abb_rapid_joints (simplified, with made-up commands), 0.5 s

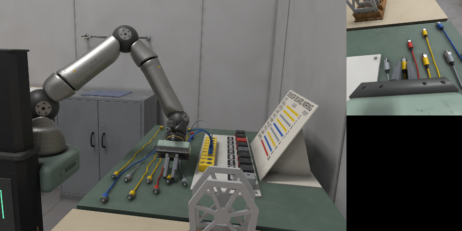R joints 51 47 -28 111 -37 49 -43, 8 -460 22, -76 0 -65, 0 100 0, 14. Torso joints 519. Base. Camera -896 -620 413, 97 16 -21, 17 -98 3
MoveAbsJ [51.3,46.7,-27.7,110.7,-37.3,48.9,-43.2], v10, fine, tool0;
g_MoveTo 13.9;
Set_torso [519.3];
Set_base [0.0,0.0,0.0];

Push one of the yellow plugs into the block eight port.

MoveAbsJ [57.0,32.1,-23.7,112.7,-31.7,49.4,-55.6], v150, fine, tool0;
g_MoveTo 0.0;
